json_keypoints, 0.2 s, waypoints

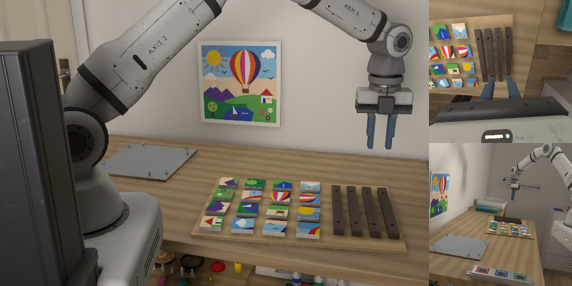R 328 -585 192, -1 1 -100, -10 -99 -1, 27. Base. Camera -669 -313 561, 94 9 -34, 8 -100 -4
{"arm": {"points": [329.1, -586.4, 312.4, 330.3, -561.6, 192.7, 325.5, -608.2, 192.2]}, "base": [0.0, 0.0, 0.000]}

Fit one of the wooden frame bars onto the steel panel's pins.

{"arm": {"points": [341.9, -622.0, 294.2, 343.5, -597.9, 174.4, 337.7, -644.1, 174.1]}, "base": [-0.3, 0.1, -0.001]}
